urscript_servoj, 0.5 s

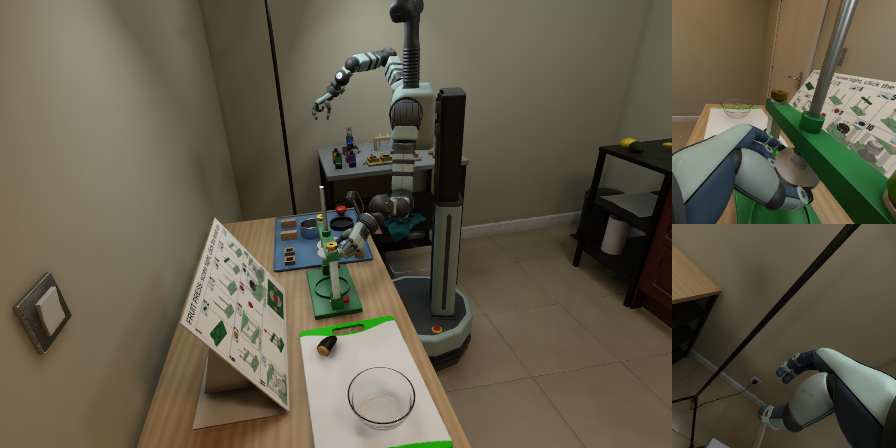R joints 158 57 41 126 52 -2 -32, 467 -235 1153, 5 10 -99, 98 16 7, 40, tips 12 13 104, 20 66 105, 6 66 105, -8 34 55. L joints 3 16 -93 101 42 46 -93, 271 715 979, 83 23 -50, 26 -97 -2, 35, tips 12 -7 104, 13 -71 105, 5 -36 58, -9 -34 52. Torso joints 796. Base. Camera 78 1620 1529, 17 -88 -45, -99 -16 -7
servoj([2.7583, 0.9963, 0.7089, 2.1962, 0.9074, -0.0433, -0.5643]) # right
rq_move(128) # right
set_thumb([0.012, 0.013, 0.104]) # right
set_index([0.020, 0.066, 0.105]) # right
set_middle([0.006, 0.066, 0.105]) # right
set_ring([-0.008, 0.034, 0.055]) # right
servoj([0.0501, 0.2845, -1.6197, 1.7561, 0.7269, 0.8030, -1.6151]) # left
rq_move(145) # left
set_thumb([0.012, -0.007, 0.104]) # left
set_index([0.013, -0.071, 0.105]) # left
set_middle([0.005, -0.036, 0.058]) # left
set_ring([-0.009, -0.034, 0.052]) # left
set_torso([0.796])
set_base([0.000, 0.000, 0.0000])

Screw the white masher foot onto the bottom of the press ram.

servoj([2.7602, 1.0000, 0.7081, 2.1987, 0.9081, -0.0426, -0.5652]) # right
rq_move(129) # right
set_ring([-0.008, 0.034, 0.056]) # right
servoj([0.3069, 0.0344, -1.8906, 1.8735, -0.3211, 0.6641, -2.2591]) # left
rq_move(193) # left
set_thumb([0.014, -0.025, 0.102]) # left
set_index([0.014, -0.055, 0.104]) # left
set_middle([0.005, -0.036, 0.055]) # left
set_ring([-0.009, -0.034, 0.049]) # left
set_base([0.000, 0.000, 0.0003])
